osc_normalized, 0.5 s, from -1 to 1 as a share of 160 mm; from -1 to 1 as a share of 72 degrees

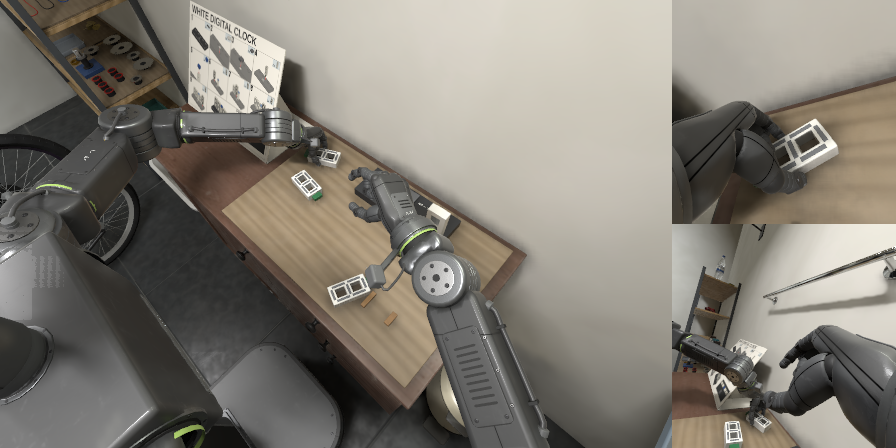R 468 -33 270, -1 83 -56, 54 48 69, 20, tips 13 16 104, 13 62 105, 5 36 62, -8 33 56, -18 33 50. L 630 253 28, 9 -18 -98, -90 -44 0, 27, tips 13 -11 104, 13 -64 105, 5 -37 62, -8 -34 56, -18 -32 50. Base. Camera 244 -268 696, 32 42 -85, 70 -71 -9

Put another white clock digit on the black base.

[0.000, 0.000, 0.000, 0.000, 0.000, 0.000, 0.50, 0.000, 0.000, 0.000, 0.000, 0.000, 0.000, 0.000, 0.000, 0.000, 0.000, 0.000, 0.000, 0.000, 0.000, 0.000, -0.167, -0.217, 0.419, -0.090, 0.056, -0.074, 0.77, 0.007, -0.098, -0.018, 0.014, 0.097, -0.024, 0.000, -0.004, -0.028, 0.000, -0.004, -0.020, 0.002, -0.005, -0.022, 0.000, 0.000, 0.000]
